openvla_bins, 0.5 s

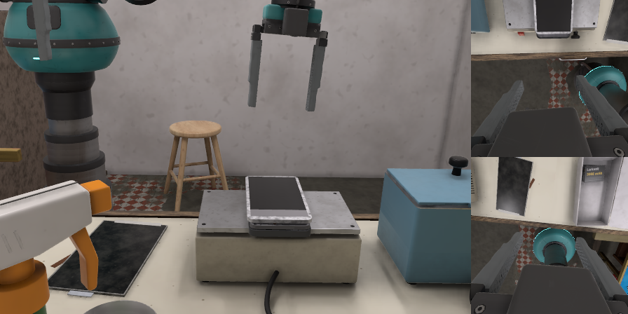R -298 -141 578, -1 95 32, -100 -1 -1, 80. L 72 -87 675, -9 96 27, -99 -6 -10, 80. Camera 323, 1 -95 -32

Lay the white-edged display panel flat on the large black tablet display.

128 128 128 128 128 128 255 127 189 81 130 128 133 255
